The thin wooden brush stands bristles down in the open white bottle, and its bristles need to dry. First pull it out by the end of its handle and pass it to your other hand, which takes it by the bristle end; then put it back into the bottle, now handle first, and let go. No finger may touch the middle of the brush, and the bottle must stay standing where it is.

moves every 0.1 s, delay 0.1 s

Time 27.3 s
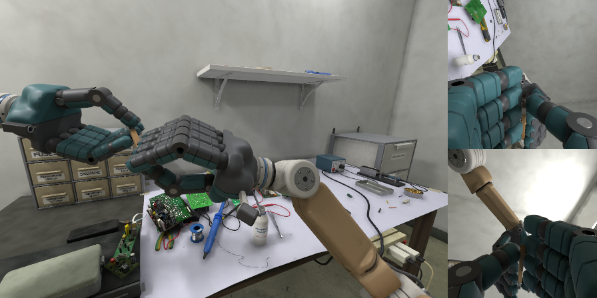C514 R470520321404479481525406476002t500484681i543512683m514512683r486512683l457512683e587594318 L448512344596519519523405480003t500518680i543489683m514489683r486489683l457489683e394558275 E478513

Rt500499500i500501500m500501500r500501500l500501500 L500498498505500503500
Rt500499500i500502500m500502500r500502500l500502500 Li500503499m500503499l500503499
Rt500498500i500502500m500502500r500502500l500502500
Rt500498500i500503500m500503500r500503500l500503500
R501498500t500493500i500505500m500506500r500506500l500505500
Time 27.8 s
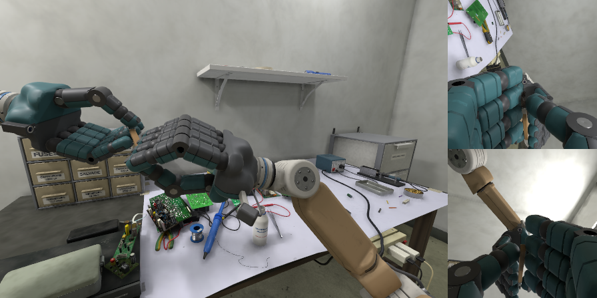C514 R470520321404479481525406476007t500482681i543515684m514515684r486515684l457515684e587594318 L448512344596520520525406476002t500518680i543490683m514490683r486490683l457490683e394558275 E478513

R508499504t500489499i500511500m500511500r500511500l500511500
R516500511t500487499i500512500m500512500r500512500l500512500 L499498499
R523499524501499499500 L495496500501501501500
R525498535501498498500i500505500m500505500r500505500l500505500 L493495502503501501500
R524495541500496498500 L505497506508502502500
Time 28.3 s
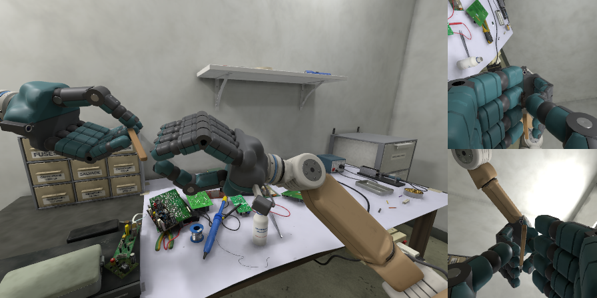C514 R479521332404481480524406476032t500470680i543528684m514528684r486528684l457528684e599585316 L446511345596521519525407474002t500518680i543490683m514490683r486490683l457490683e394556276 E478513

R524493543500495498500 L521502509512504504500
R526492542501496498500 L532503510515505505500
R529493540501496498500 L535503510517505505500
R530494539500496497500 L536503509517505505500
R529495539500497497500 L535504509517505505500
